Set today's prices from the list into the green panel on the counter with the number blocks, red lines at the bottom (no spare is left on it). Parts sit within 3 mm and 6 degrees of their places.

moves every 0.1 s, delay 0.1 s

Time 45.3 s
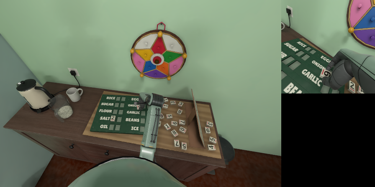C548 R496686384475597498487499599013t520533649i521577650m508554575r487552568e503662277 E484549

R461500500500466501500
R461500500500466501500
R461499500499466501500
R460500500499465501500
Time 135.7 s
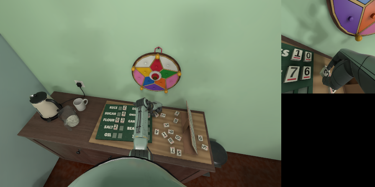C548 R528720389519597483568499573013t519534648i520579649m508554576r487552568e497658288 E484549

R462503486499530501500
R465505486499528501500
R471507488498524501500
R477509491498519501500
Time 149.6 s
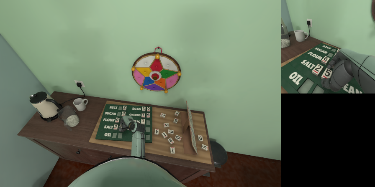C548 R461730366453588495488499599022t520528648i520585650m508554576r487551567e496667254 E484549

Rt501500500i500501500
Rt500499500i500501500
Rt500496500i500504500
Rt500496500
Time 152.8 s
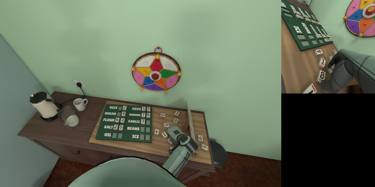C548 R555726340512599505469499595030t520523649i519590650m508553589r487548579e502668249 E484549

hold
hold
hold
R499505500
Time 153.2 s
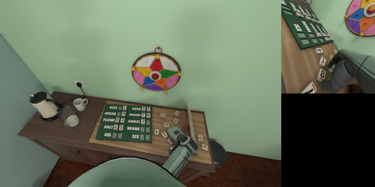C548 R556727340513599505469499595030t520523649i519590650m508553589r487548579e502668249 E484549

R499510500
R500512500
R500511500
R500509500
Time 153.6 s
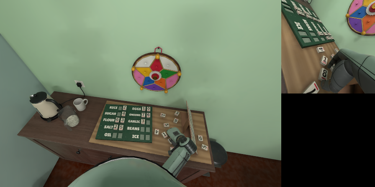C548 R556731340513599505469499595030t520523649i519590650m508553589r487548579e502668250 E484549

R500507500
hold
R500501500
hold
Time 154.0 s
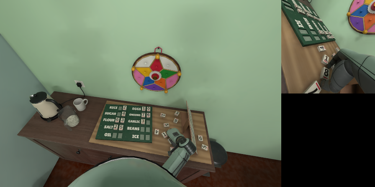C548 R556734341513599505469499595030t520523649i519590650m508553589r487548579e503668250 E484549

hold
Rt500501500i500498500
Rt500505500i500495500
Ri500495500
Ri500494500
Rt499504500i500494500
Rt499501500i500497500
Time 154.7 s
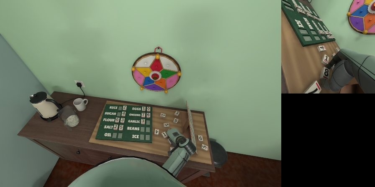C548 R556734341513599505469499595024t520527649i520586650m508553589r487548579e502668250 E484549

Rt500507499i501493499m500500498r500500498
Rt501511498i502489497m500499496r500500496
R500499500t501512497i502488497
R500493500t501514497i502486497m500500496r500500496
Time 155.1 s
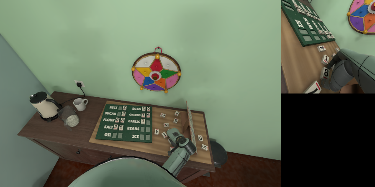C548 R556734340513599505469499595022t520527649i520584650m508553588r487548577e502668250 E484549

R499486500m500500496r500500497
R498480501m500500496r500500497
R496478504500501500500m500500496r500501497
R490480510500504500500
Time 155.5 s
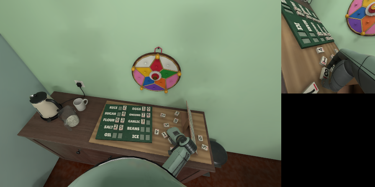C548 R556728341513599505469499595021t520528648i520584650m508552583r487548573e502668249 E484549

R483485517500507500500m500500496r500501497
R474490524500511500500
R467493530500513500500m500501497r500501497
R463496533500515500500
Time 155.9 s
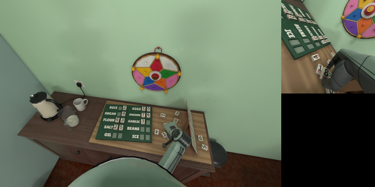C548 R548721348514599503479500598021t520528648i520584650m509552578r487550570e500668249 E484549

R462499535501516500500
R462501535501515501500m500501499r499502499
R463502535501515501500
R466503533501514500500
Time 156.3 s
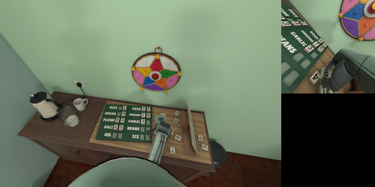C548 R532720362514599500502500600022t520528648i520584650m508554577r487551568e499668251 E484549

R468505530501513500500
R474507524501511500500
R481508517501508500500
R489509510500505501500
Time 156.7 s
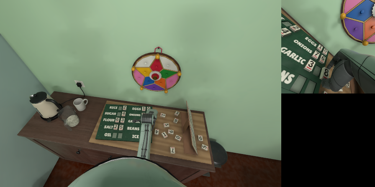C548 R518723375515599497522499598022t520528648i520584650m508554576r486552567e498666261 E484549

R494508505
R498505502
hold
R500500500
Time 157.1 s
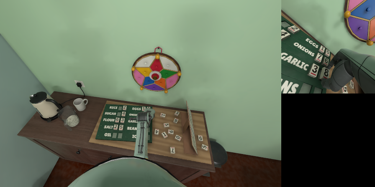C548 R515726378514599496526500596022t520528648i520584650m508554576r486552567e497666264 E484549

hold
hold
R501502500
R501505500501499500500t502514497
R501506500
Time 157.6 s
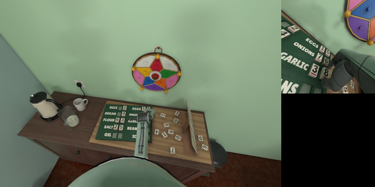C548 R515727378514599497526499597022t520528648i520584650m508554576r486552567e498666264 E484549

R500507499
R500506500
R500504500
R500502500
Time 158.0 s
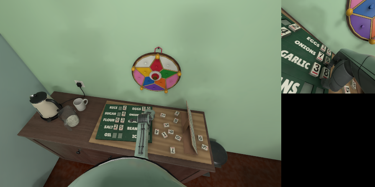C548 R515730378514599498525499597022t521528648i520584650m508554576r486552567e498666264 E484549

R500502500
hold
hold
R500498500
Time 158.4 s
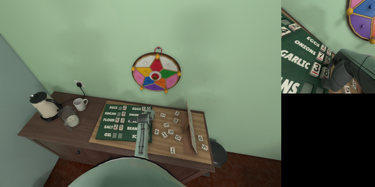C548 R515730378514599498525499597022t520528648i520584650m508554576r486552567e498666264 E484549

R500496500
R500496500
hold
hold
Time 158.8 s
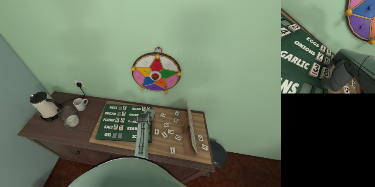C548 R515729378514599498525499597022t521528648i520584650m508554576r486552567e498666264 E484549

hold
R500500500500498499500
R500501500500497499500
hold
R500502499
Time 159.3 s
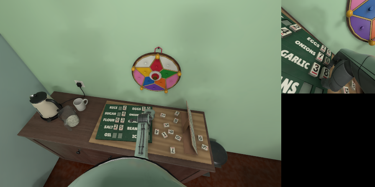C548 R515729378515599498523499597022t521528648i520584650m508554576r486552567e498666263 E484549

R500503500
R500504500
hold
hold
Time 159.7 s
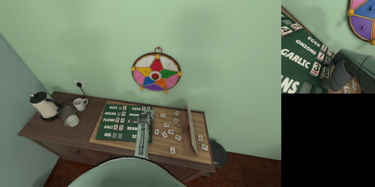C548 R515730378515599498523499597022t521528648i520584650m508554576r486552567e498666263 E484549

Rt500513498
hold
hold
Rt500507499i501493499
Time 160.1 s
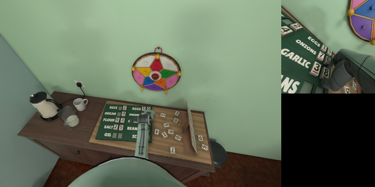C548 R515730378515599498523499597022t521528649i520584650m508554576r486552567e498666263 E484549

R500499500t500500499i500500501
Ri500501500
Rt500499500
Rt500499500i500500499
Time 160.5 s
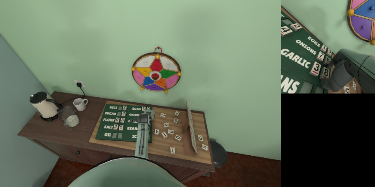C548 R515730378515599498523499597024t521527648i520586651m508554576r486552567e498666263 E484549

Rt500499500i500501499
Rt500496500i500505500m500500501r500500501
Rt500495500m500499506r500498505
Rt499497500m500498509r501497508
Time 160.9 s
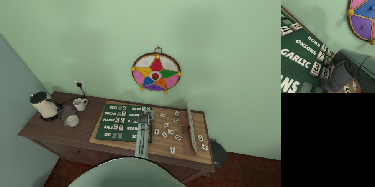C548 R515730378515599498523499597028t521524648i520588650m508554576r486552568e498666263 E484549

Ri500501500m500498509r501497508
Rm499500507r501498507
Rm499500505r500499505
R500497500
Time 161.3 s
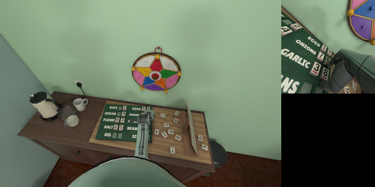C548 R515730378515599498523499597030t520522648i520590650m508552587r487548577e498666263 E484549

R500492500
R501487501
R503484502
R511485505500501501500
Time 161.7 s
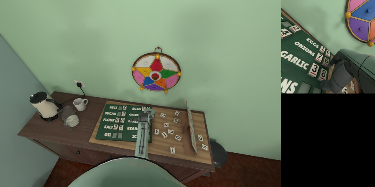C548 R515726378515599498523499597030t520522648i520591650m508552589r487548579e498666263 E484549

R520487510500501503500
R531491517500502504500
R541496522501503505500
R545500525502503505500
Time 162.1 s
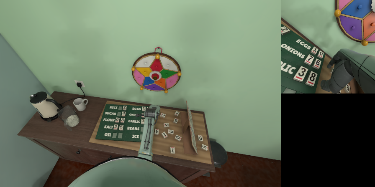C548 R526721384510600498525499597030t520522648i520591650m508552589r487548579e500665269 E484549

R544504524502503505500
R537507520501503505500
R529509515501502503500
R518509509501502501500
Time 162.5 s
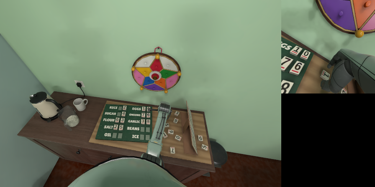C548 R543723394502600499529500596030t520522648i520591650m508552589r487548579e509659282 E484549

R509509505501501501500
R503507502
hold
hold
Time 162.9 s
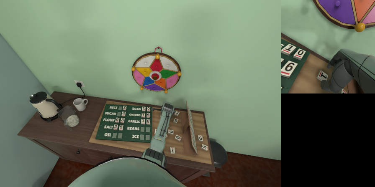C548 R547727396500600500530500595030t520522648i520591650m508552589r487548579e512657286 E484549

R500501500
R500503500t500503501i500496500
R500505500t500504501i500495500
R500507500t500504500i500495500
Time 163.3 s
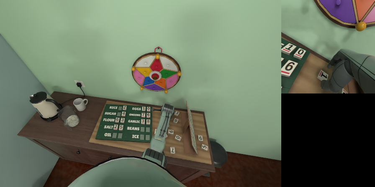C548 R547728396500600500530500595028t520523649i520589650m508552589r487548579e512657286 E484549

R500508499
R499509499t500506499i500493499m500501499r500500499
R499510500t499500500i500498500m500501501r500500501
R500509500t500504499i500494499m500500499r500500499
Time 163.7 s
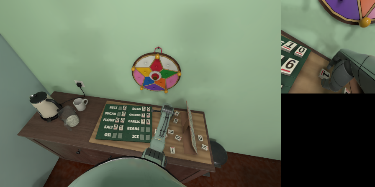C548 R547731396500600500530500595021t520528648i520583650m508552589r487548579e512657287 E484549

R500506500t500499500i500502500m500500501r500500501
R500503500
hold
Ri499501500
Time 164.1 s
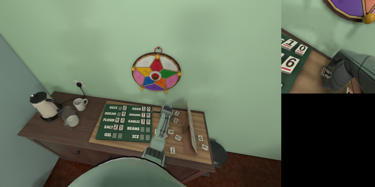C548 R547734396500600500530500595021t520528648i520584650m508552589r487548580e513656287 E484549

hold
Rt500501500i500499500
Rt500504500i500496500
hold
Rt500504500i500496500
Rt500503500i501496500
Rt500503500i501496500
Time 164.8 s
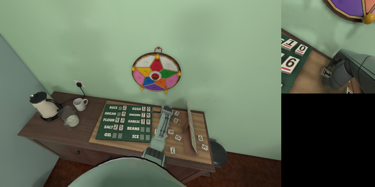C548 R547734396500600500530500595016t520532648i520581650m508552589r487548580e513656287 E484549

Ri500496500
Ri500498499r500500499
Rt500506498i500493498m500500497r500501497
Rt501511497i502489497m500500496r500500496
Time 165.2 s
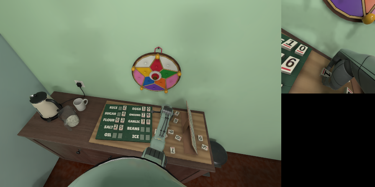C548 R547734396500600500530500595014t520533649i521579650m508552589r487548580e513656287 E484549

R500499500t501512497i501489497
R500493500m500500496r500500497
R500486500i501489497m500500496r500500497
R499480499501499500500r500500497
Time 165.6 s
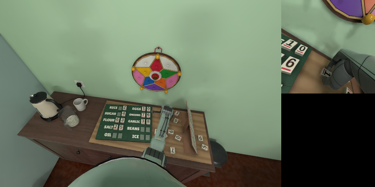C548 R547732396500600500530500595012t520534648i521578649m508553585r487548576e513657287 E484549

R497478497501496500500m500500496r500501497
R494480494500491500500m500500496r500501497
R490484490499485500500
R486490486499477500500m500500497r500501497
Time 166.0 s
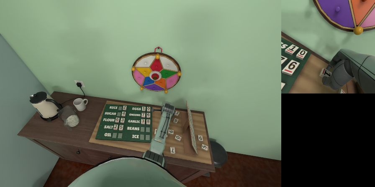C548 R546724395501600501524499597012t520534648i521578649m508553580r487549572e512658284 E484549

R483494483500472500500
R481497480500469500500m500501498r500501497
R479500479500467501500
R478500479499466501500
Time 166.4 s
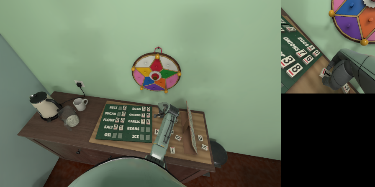C548 R538720387501600501484499599012t520534648i521578649m508553577r487550569e512660279 E484549

R478500478499465501500
R478500478499465501500
R478500478499465501500
R478501478499465501500
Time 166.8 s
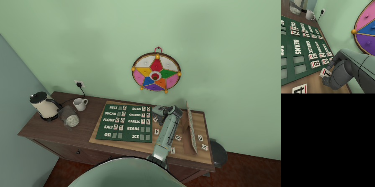C548 R529720378501600501437499578013t520534648i521578649m508554576r487551567e514660279 E484549

R478503478499465501500
R479504479499467500500
R481505481499469500500
R484508485499475501500
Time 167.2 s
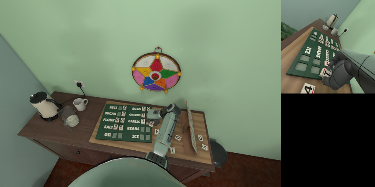C548 R519721368500600502407500536013t520534648i521578649m508554576r487551567e514658283 E484549

R488510489499482501500
R493510493499489500500
R497508496499494500500
R498505498
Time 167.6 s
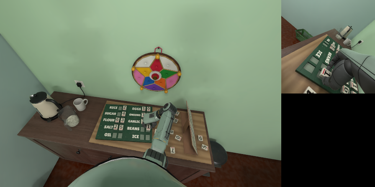C548 R514725363500600501400500508013t520534648i521578649m508554576r487551567e513657286 E484549

R499503499
R500501500
hold
hold
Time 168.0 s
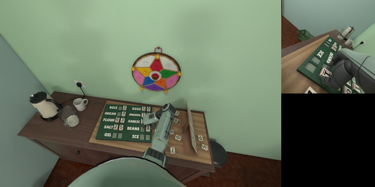C548 R514727362499600501400499506013t520534648i521578649m508554576r487551567e513657287 E484549

R499502500
R499505500500501499500
R499506500
R500506500
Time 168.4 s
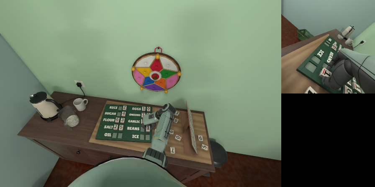C548 R513728362500600501400500507013t520534648i521578649m508554576r487551567e513657286 E484549

R500505500
R500504500
R500503500
hold
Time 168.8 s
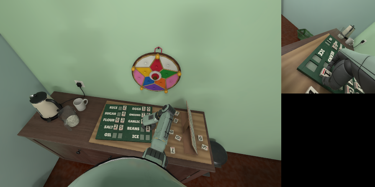C548 R513730362500600500400500507013t520534648i521578649m508554576r487551567e513657287 E484549

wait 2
Rt501506499i501495499r500501500
R500499500t501500500i500499500r500500501
Rt500499500i500501500r500499500
Rr500499500
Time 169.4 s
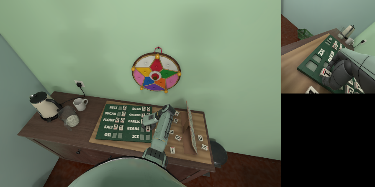C548 R514730363500600501400500507014t520533648i520579650m508554576r487551568e513657287 E484549

Rt500499500i500501500
Rt500499500i500501500
R500499500t500498500i500502500
R500495500
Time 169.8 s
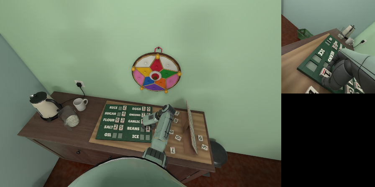C548 R514730363500600501400500507016t520532648i520580650m508554576r487550568e513657287 E484549

R500490499t500498500i500502500m500499504r500499504
R502486499500501500500m500499508r500499506
R505484499499502500500t500498500i500502500m500498509r500499509
R511487499497503501500i499501500m500498505r500499507
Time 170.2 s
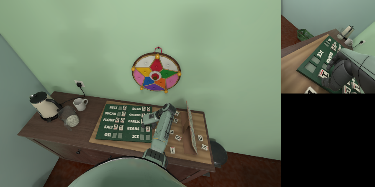C548 R514725362500600501400500508019t520530648i520583650m508552582r487549572e513657286 E484549

R519491498495504501500m500499504r500499505
R527496497494506501500m500500503r500500503
R532501496493507501500
R528506496494507501500m500501502
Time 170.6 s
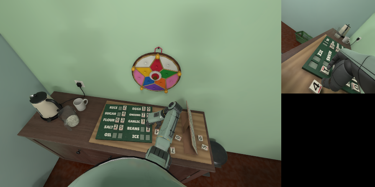C548 R523722361498600493401500515020t520529648i520584650m508551587r487548579e517655288 E484549

R520509497495505501500m500501502
R512510498497503500500
R506508499499501500500m500501501
R502505500
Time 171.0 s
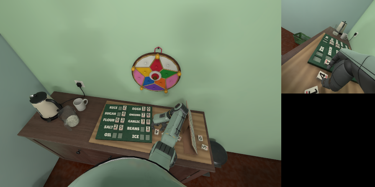C548 R531726359496599487402499522020t520528648i520584650m508552589r487549579e523651292 E484549

hold
hold
hold
R499506499
R499511499
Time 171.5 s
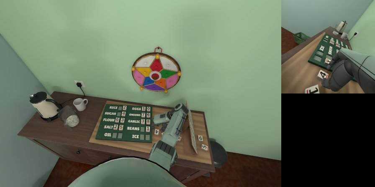C548 R532727359496599487402499522020t520528648i520584650m508552589r487549579e524651293 E484549

R500513500
R500512500
R500509500
R500506500
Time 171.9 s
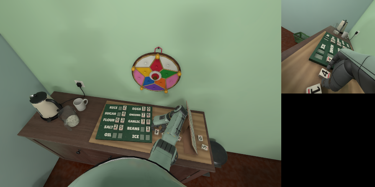C548 R531732359496599487402499522020t520528648i520584650m508552589r487549579e525650294 E484549

hold
R500501500
hold
hold
Rt500501500i500499500
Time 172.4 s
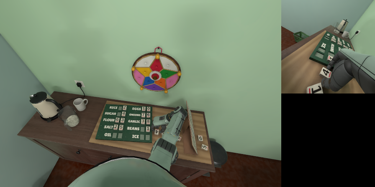C548 R531734359496599487402499522020t520528648i520584650m508552589r487549579e525649295 E484549

Rt500504500i501496500
hold
Ri500496500
Rt500503500i500496500
Rt499503500i500496500
Rt500499500i500499500
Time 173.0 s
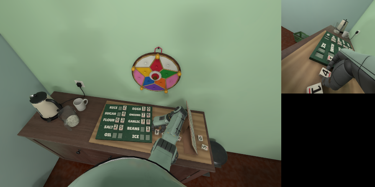C548 R531734359496599487402499522015t520532648i520580650m508552589r487549579e525649295 E484549

Rt500504499i501495499m500500499r500500499
Rt501509498i501491498m500500496r500500496
Rt501512497i502488497
R500499500m500500496r500500496
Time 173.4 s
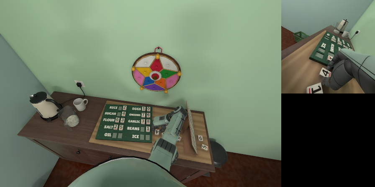C548 R531734359496599487402499522013t520533648i521578650m508552588r487549578e525649295 E484549

R500492500t501513497i502488497m500500496r500500497
R500485500499501500500m500500496r500500497
R498481499499502500500m500500496r500501497
R496479499500504500500m500500496r500501497
